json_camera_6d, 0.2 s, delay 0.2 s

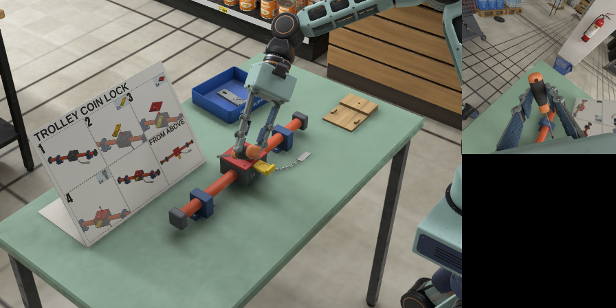R 40 -16 1472, -32 94 -14, -85 -35 -38, 32. Base. Camera 2025, -1 -78 -63
{"arm": {"position": [0.040, -0.016, 1.472], "rotation": [0.410, -0.001, -0.912, -0.854, -0.351, -0.384], "gripper": 0.032}, "base": [0.000, 0.000, 0.000]}

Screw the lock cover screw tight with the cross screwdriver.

{"arm": {"position": [0.109, -0.079, 1.516], "rotation": [0.171, -0.503, -0.847, -0.901, -0.428, 0.073], "gripper": 0.021}, "base": [0.000, 0.000, 0.000]}
